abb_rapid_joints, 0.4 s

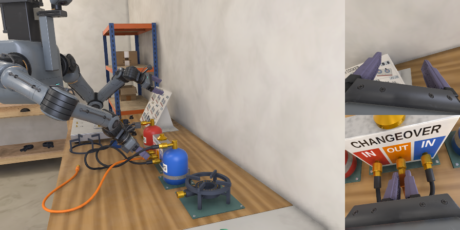R joints 71 29 -108 104 -22 -48 -69, 521 -13 875, 63 29 -72, 42 -91 0, 15. L joints 8 41 10 127 -38 -86 -143, 526 463 1141, 72 54 -44, 21 -77 -60, 94. Torso joints 458. Base. Camera 806 -1256 1344, -12 97 -21, 99 11 -3
T_ROB_R: MoveAbsJ [71.3,28.9,-107.9,103.6,-22.3,-48.5,-69.5], vmax, fine, tool0;
T_ROB_R: g_MoveTo 15.3;
T_ROB_L: MoveAbsJ [7.9,40.9,9.5,127.5,-38.0,-85.7,-142.5], vmax, fine, tool0;
T_ROB_L: g_MoveTo 94.0;
Set_torso [457.7];
Set_base [0.0,0.0,0.0];

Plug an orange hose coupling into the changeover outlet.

T_ROB_R: MoveAbsJ [71.9,27.0,-107.1,100.0,-21.2,-47.3,-70.4], vmax, fine, tool0;
T_ROB_R: g_MoveTo 0.2;
Set_base [-0.1,-0.1,0.0];
